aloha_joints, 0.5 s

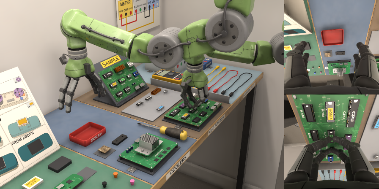R joints -35 -19 25 94 128 128 162, 334 -51 43, 3 -12 -99, 99 11 1, 0, tips 18 -7 146, 18 9 147, -18 5 146, -18 -5 146. L joints 16 2 52 50 132 131 -154, 528 329 151, 0 0 -100, 0 -100 0, 126, tips 18 74 147, 18 -74 147, -18 -74 147, -18 74 147. Torso joints 835. Base. Camera -306 954 647, 61 -67 -43, -75 -66 -3
[0.285, 0.036, 0.910, 0.871, 2.306, 2.291, -2.691, 1.00, 0.018, 0.074, 0.147, 0.018, -0.074, 0.147, -0.018, -0.074, 0.147, -0.018, 0.074, 0.147, -0.617, -0.335, 0.434, 1.641, 2.227, 2.237, 2.827, 0.00, 0.018, -0.007, 0.146, 0.018, 0.009, 0.147, -0.018, 0.005, 0.146, -0.018, -0.005, 0.146, 0.835, 0.000, 0.000, 0.000]

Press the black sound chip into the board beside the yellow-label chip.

[0.285, 0.033, 0.918, 0.872, 2.300, 2.300, -2.696, 1.00, 0.018, 0.074, 0.147, 0.018, -0.074, 0.147, -0.018, -0.074, 0.147, -0.018, 0.074, 0.147, -0.623, -0.348, 0.463, 1.643, 2.176, 2.299, 2.786, 0.00, 0.018, -0.006, 0.144, 0.018, 0.004, 0.143, -0.018, 0.003, 0.143, -0.018, -0.004, 0.143, 0.834, 0.000, 0.000, 0.000]
